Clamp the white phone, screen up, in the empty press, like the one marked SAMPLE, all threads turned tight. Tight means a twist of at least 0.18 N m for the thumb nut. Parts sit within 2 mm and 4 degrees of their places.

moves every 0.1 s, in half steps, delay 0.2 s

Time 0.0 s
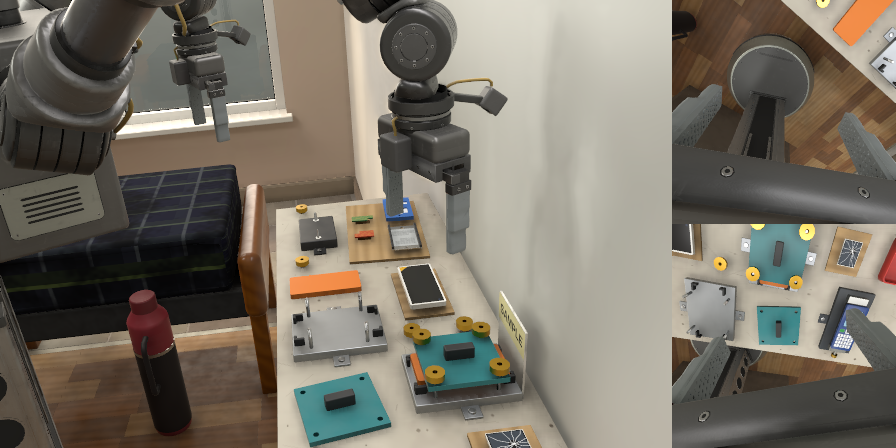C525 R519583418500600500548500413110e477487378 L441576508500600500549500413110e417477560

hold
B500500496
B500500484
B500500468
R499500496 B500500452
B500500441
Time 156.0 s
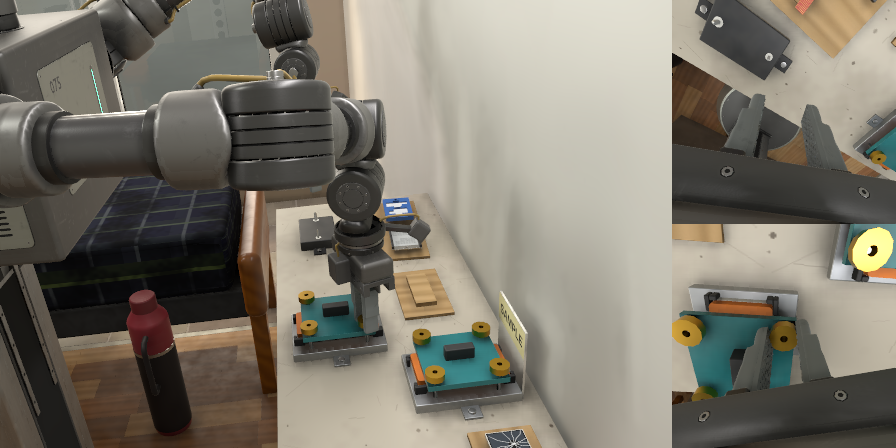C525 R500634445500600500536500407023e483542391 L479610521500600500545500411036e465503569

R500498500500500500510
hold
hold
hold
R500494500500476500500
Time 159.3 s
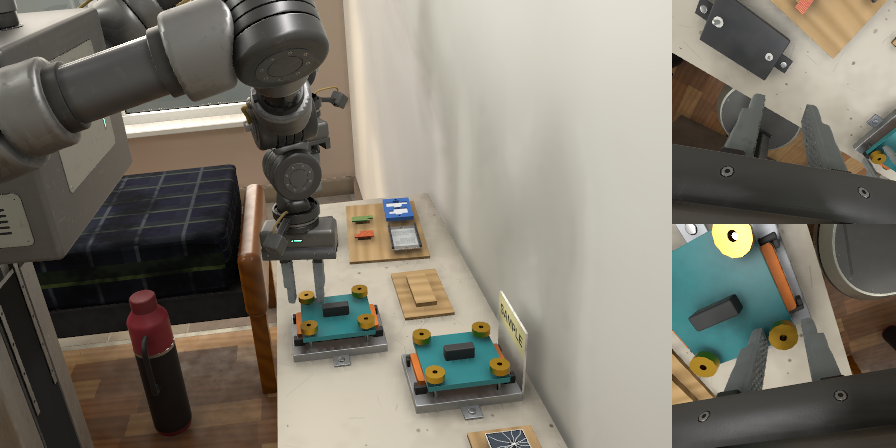C525 R478633463500600500400500509033e481522419 L479610521500600500545500411036e465502569

hold
hold
R500500500500524500500
R500500500500568500500
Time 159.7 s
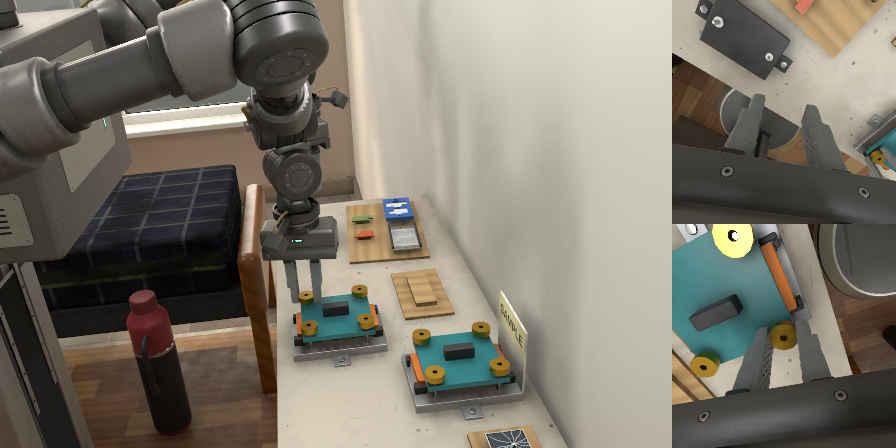C525 R478633463500600500400500509023e482522418 L479610521500600500545500411036e465503569

R500500500500602500500
R500500500500616500500e507518485
R498500500500618500500
R498500500500620500500
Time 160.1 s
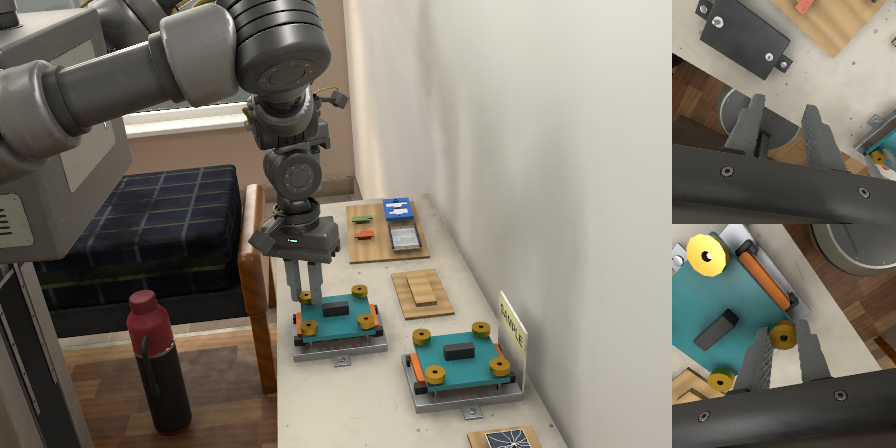C525 R478633463500600500411500545023e482524417 L479610521500600500545500411036e465503569

R498500500500620500500e504518487
R498500500500618500500
R498500500500618500500
R498500500500618500500
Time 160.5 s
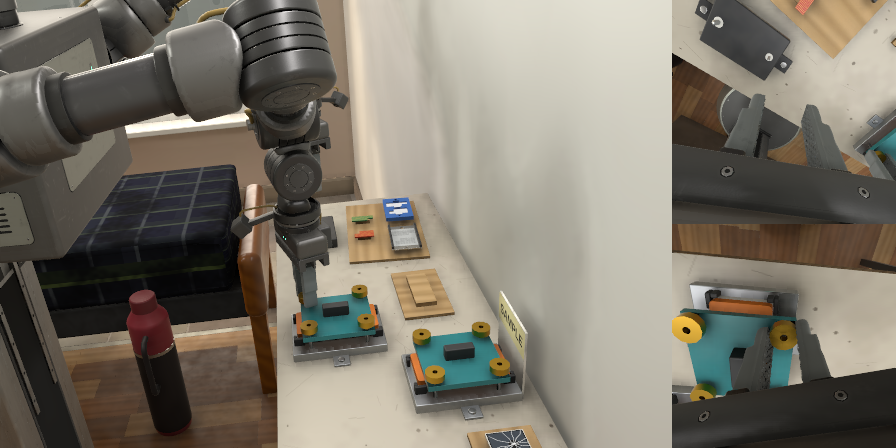C525 R478634463500600500470500595023e483528414 L479610521500600500545500411036e465502569

R498500500500620500500e504518489
R498500500500618500500
R498500502500618500500
R498500502500620500500
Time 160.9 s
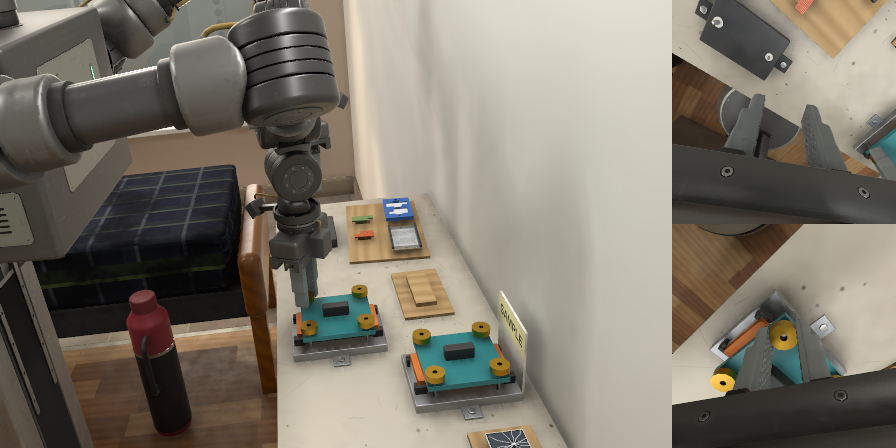C525 R478634463500600500547500588023e484532411 L479610521500600500545500411036e465502569

R500500502500620500500e501516496
R500500502500622500500
R500500502500620500500
R500500502500620500500
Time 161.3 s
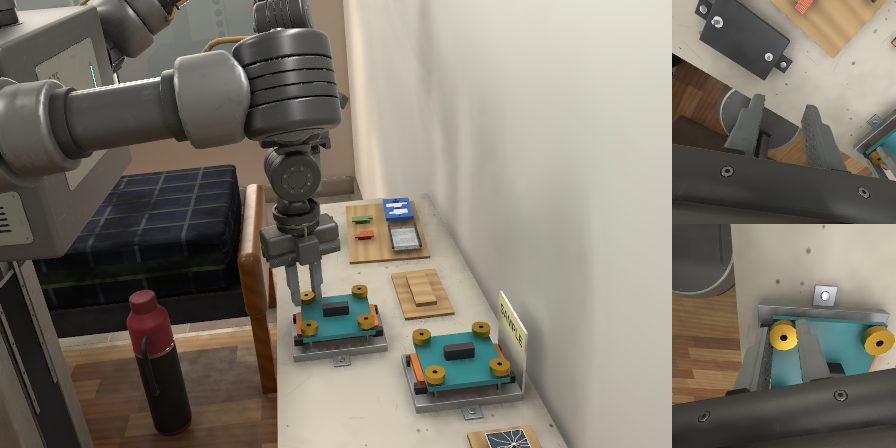C525 R478634463500600500596500528023e485536410 L479610521500600500545500411036e465502568

R500500502500596500500e500514500
R500500500500556500500
R500500500500522500500
hold
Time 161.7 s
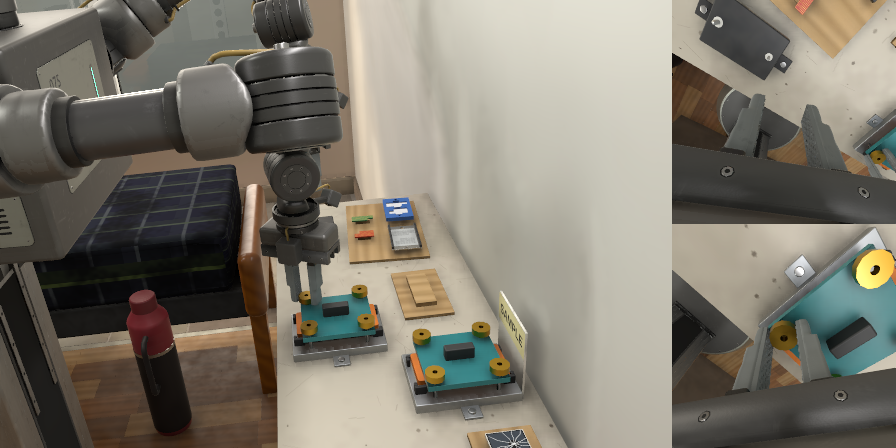C525 R478634463500600500590500455024e485539409 L479610521500600500545500411036e465503569

hold
R500500500500502500510
R500500500500502500509
hold
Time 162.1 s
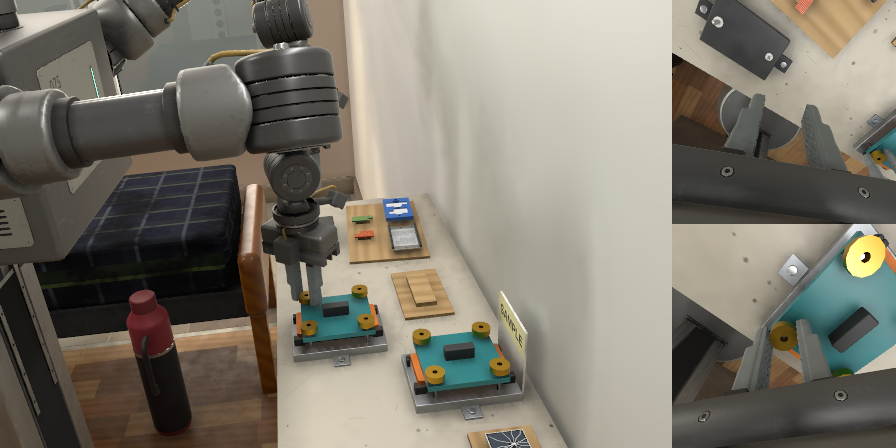C525 R478634463500600500586500448024e485539409 L479610521500600500545500411036e465503569

hold
R498498500500494500500
R498486500500454500500
R500472498500410500500
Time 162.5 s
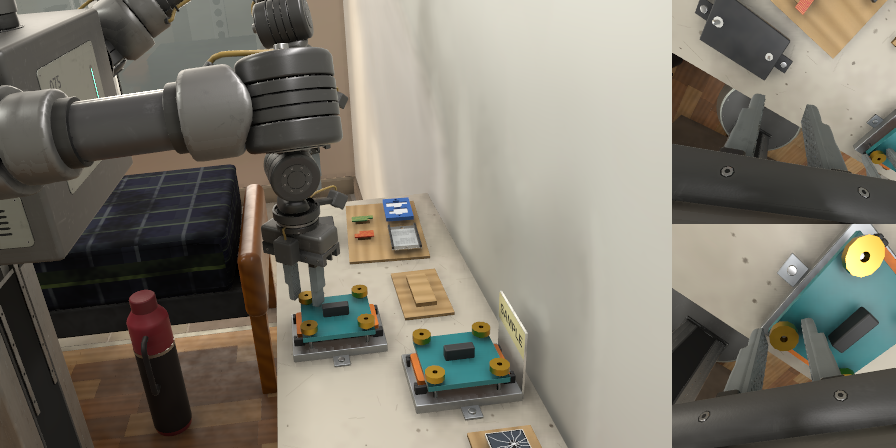C525 R478634463500600500585500448033e485539409 L479610521500600500545500411036e465503569

R502468488500384500500e495452493
R502472476500376500500
R503480464500376500500
R504486456500376500500
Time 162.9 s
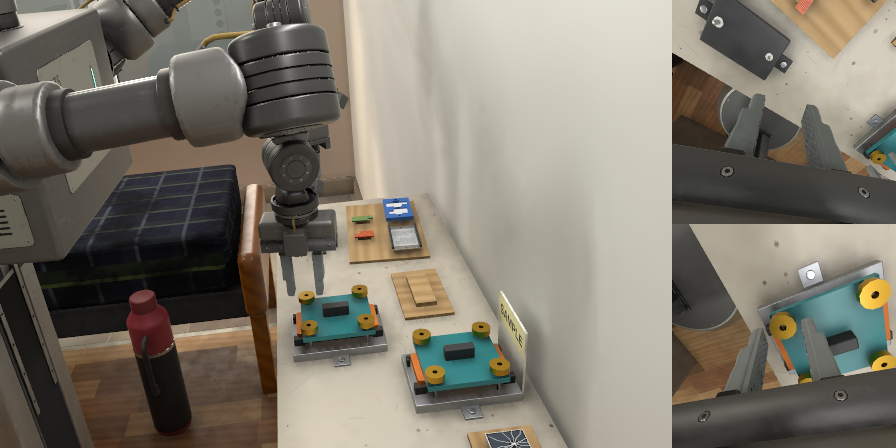C525 R478628461500600500599500515033e484532407 L479610521500600500545499411036e465502569

R505492450500374500500
R506498446500376500500e494480456
R504500444500376500500e491480458
R505502448500376500500e491480458
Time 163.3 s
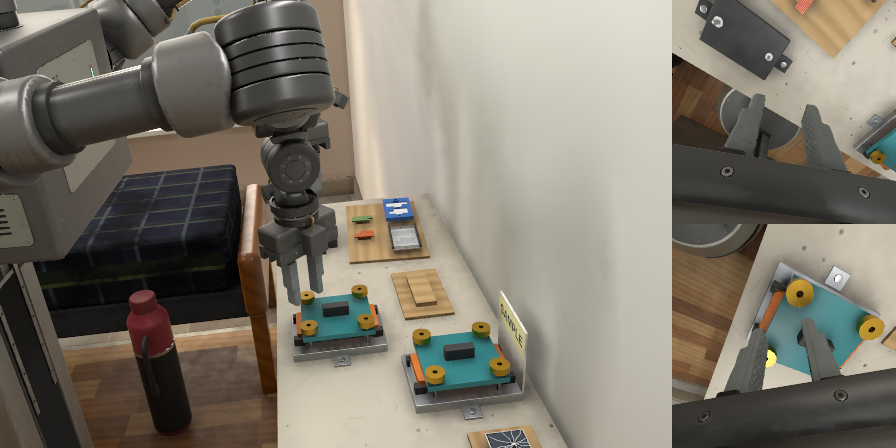C525 R478627453500600500564500577033e483528401 L479610521500600500545500411036e465503569

R503510460500376500500e493492470
R503514470500374500500e496498479
R501522484500374500500e501508496
R501524492500376500500e502504502
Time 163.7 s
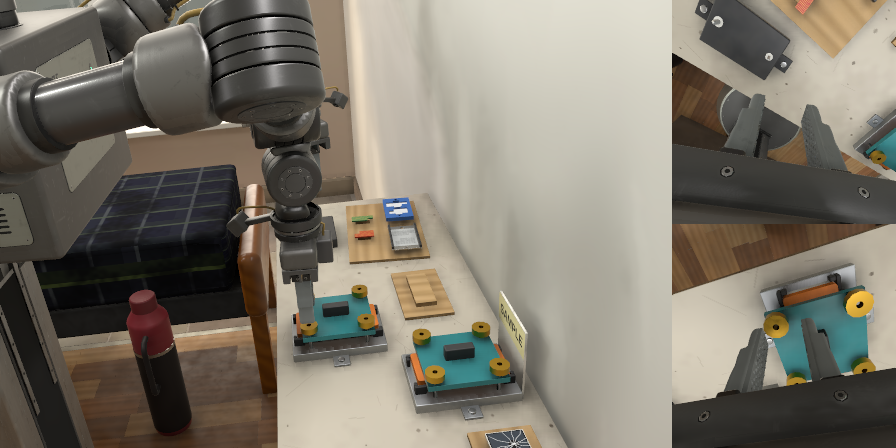C525 R479628444500600500486500599033e482525393 L479610521500600500545500411036e465502569

R500526498500376500500
R500522500500384500500
R500512500500422500500
hold
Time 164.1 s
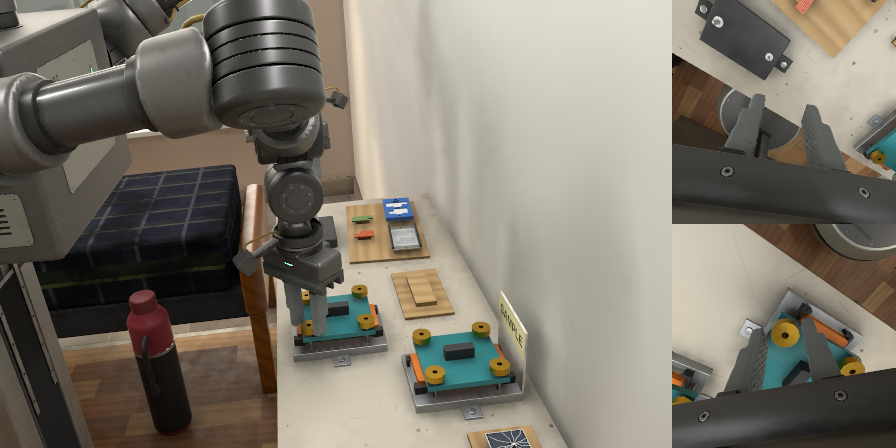C525 R479632443500600500417500556033e482526393 L479610521500600500545500411036e465503569

hold
hold
R500500500500500500467
hold
hold
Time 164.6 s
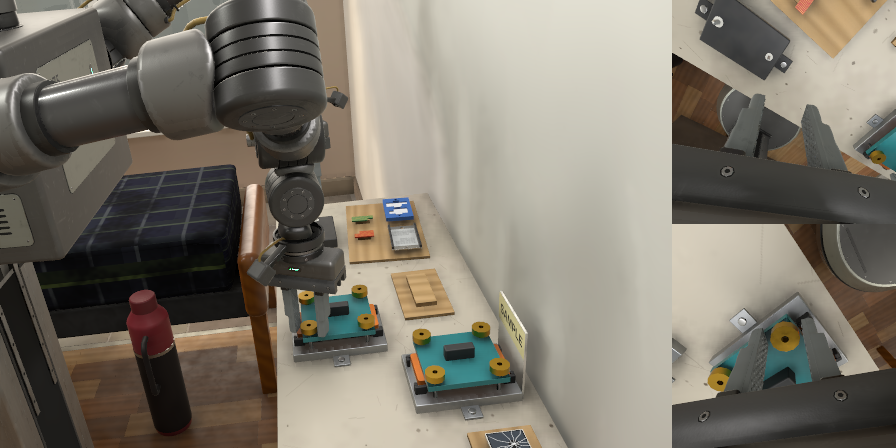C525 R479634443500600500406500534033e482527394 L479610521500600500545500411036e465503569

R500500500
R500500500500508498500
R500500500500546500500
R500500500500588500500e501508494
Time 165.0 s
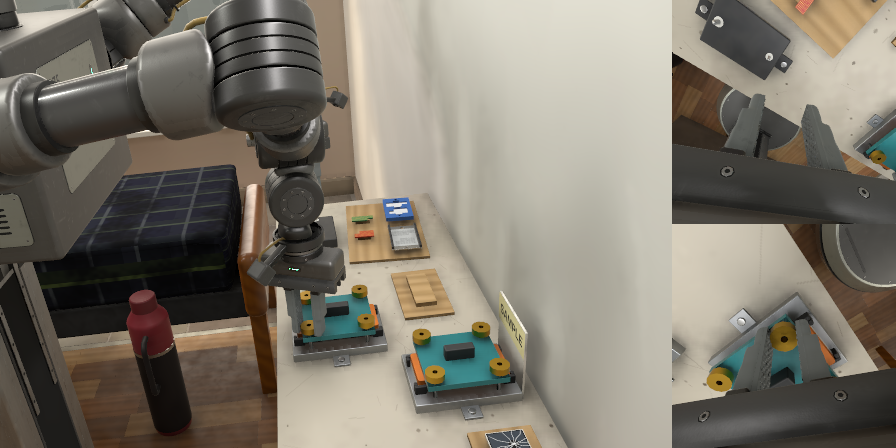C525 R479634443499600500406500534023e482527394 L479610521500600500545500411036e465503569

R500500500500614500500
R500500500500622500500
R500500500500622500500e501512496
R500500498500622500500
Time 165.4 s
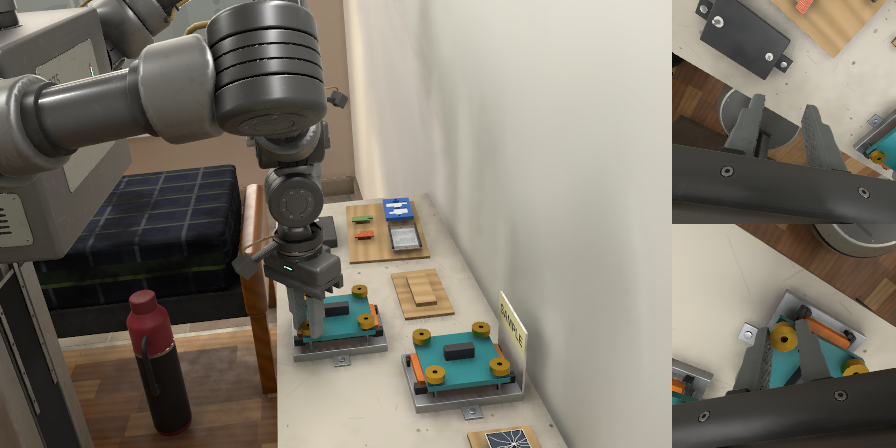C525 R479634443500600500432500574023e482528393 L479610521500600500545499411036e465502569

R502500498500622500500
R502500498500622500500
R502500498500622500500e500512498
R500500498500622500500
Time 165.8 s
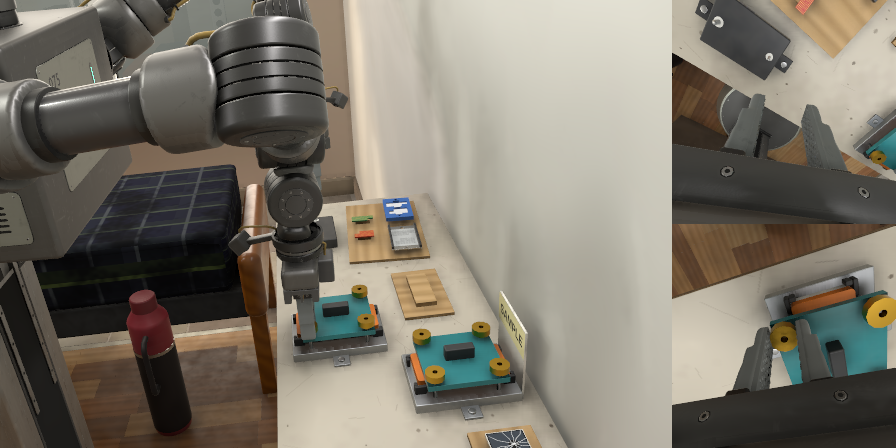C525 R479634443500600500508500600023e483531391 L479610521500600500545499411036e465502569

R500500498500622500500
R500500498500622500500
R501500496500622500500e499510494
R501500496500622500500
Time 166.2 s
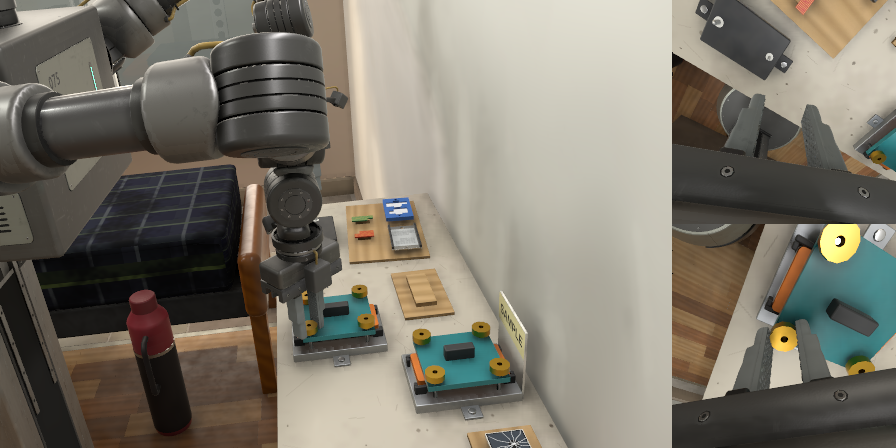C525 R479634443500600500584500554023e483535390 L479610521500600500545499411036e465502568

R501500496500622500500
R501500496500616502500
R500500498500580502500
hold
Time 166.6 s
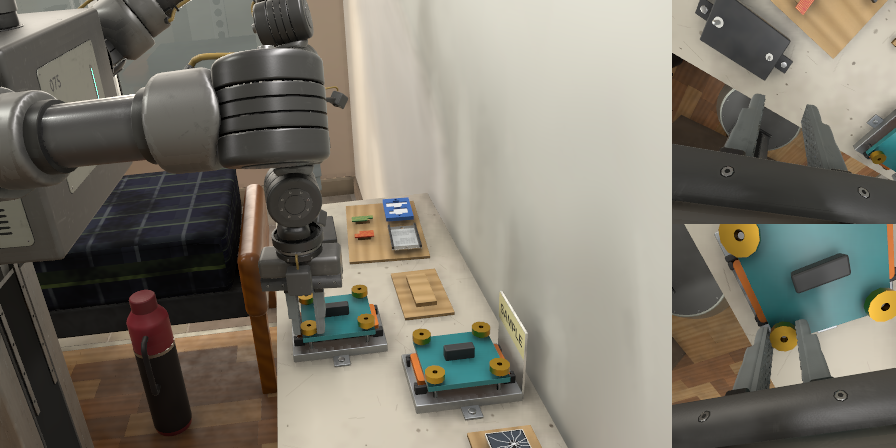C525 R479634443501600500599499487023e483536389 L479610521501600500545499411036e465503569

R500500500
hold
hold
R500500500500504500510
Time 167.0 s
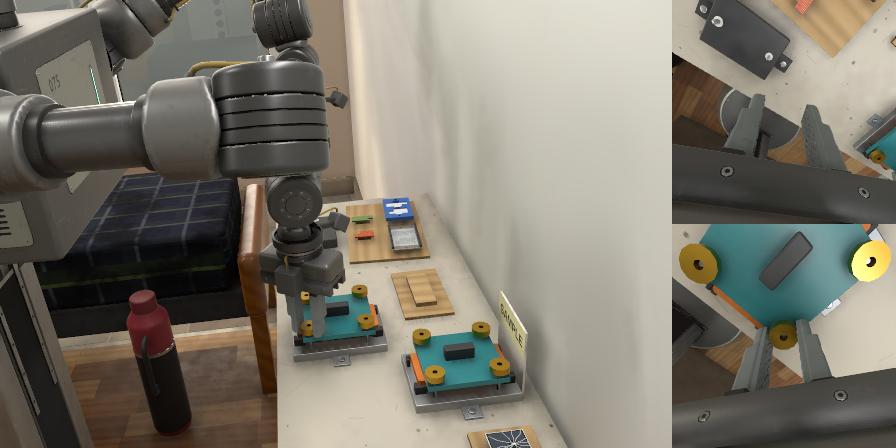C525 R479634443500600500589500455024e483538388 L479610521501600500545499411036e465503569

R500500500500504500509
hold
R500500500
R500490500500476500500e499482504
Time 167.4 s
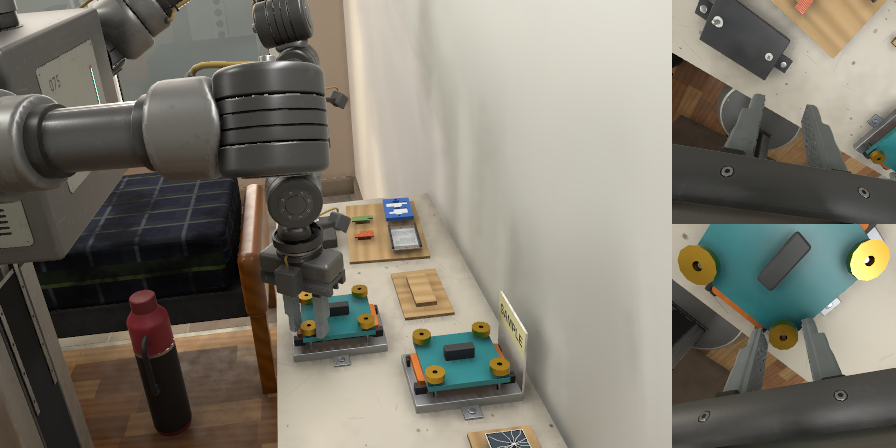C525 R479634443500600500588500453033e483538388 L479610521500600500545500411036e465503569

R500470500500434500500
R508458512500400498500
R521466528500388500500
R536480545500384500500e504472547
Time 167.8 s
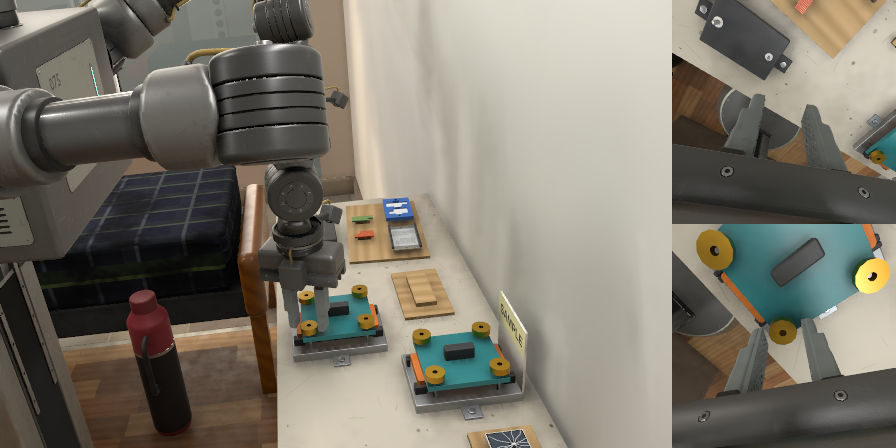C525 R480630443500600500598500479033e482535388 L479610521500600500545500411036e465502569

R545492555500384500500e505480562
R548498558500382500500e505484564
R548500558500382500500e502486565
R548498558500384498500e500484567
